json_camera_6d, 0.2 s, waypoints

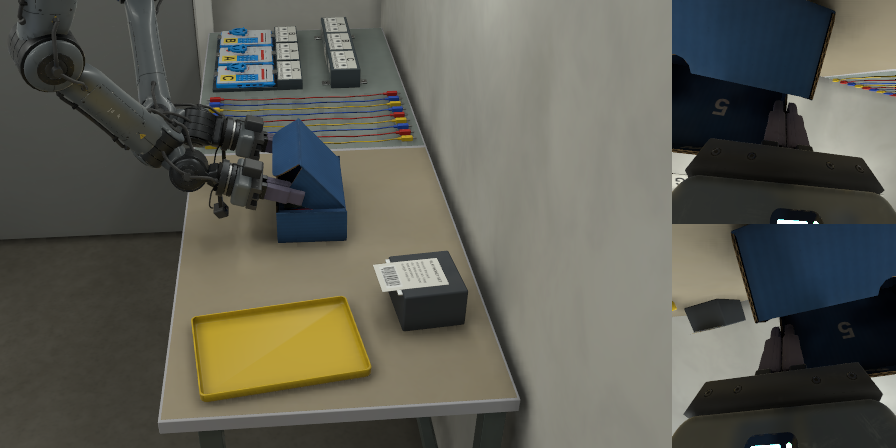R -74 -55 1546, 96 22 19, -3 -59 81, 6. L -87 -159 1703, 95 18 25, -12 -52 85, 6. Base. Camera 913, 0 -83 -56
{"right": {"position": [-0.074, -0.055, 1.546], "rotation": [-0.288, 0.778, 0.559, -0.029, -0.590, 0.807], "gripper": 0.006}, "left": {"position": [-0.087, -0.159, 1.703], "rotation": [-0.284, 0.836, 0.470, -0.119, -0.517, 0.848], "gripper": 0.006}, "base": [0.000, 0.000, 0.000]}

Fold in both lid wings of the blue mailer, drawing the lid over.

{"right": {"position": [-0.075, -0.052, 1.548], "rotation": [-0.253, 0.786, 0.563, -0.030, -0.589, 0.808], "gripper": 0.000}, "left": {"position": [-0.089, -0.156, 1.705], "rotation": [-0.250, 0.840, 0.481, -0.114, -0.519, 0.847], "gripper": 0.000}, "base": [0.000, 0.000, 0.000]}
